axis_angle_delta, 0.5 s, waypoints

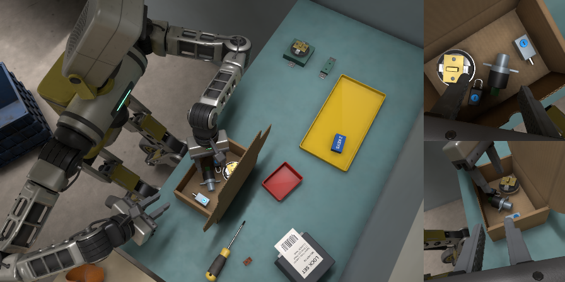R 335 -213 199, 26 77 -59, 95 -31 0, 26. L 399 -37 112, 18 -24 -95, -80 -60 0, 63. Base. Camera 577 -351 1099, -19 36 -91, 91 41 -3

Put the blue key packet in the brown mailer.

right position: 0.0 0.0 0.0
left position: 6.1 14.8 1.0; rotation: -0.21 -0.43 0.87 22.1
base: 0.0 0.0 0.0
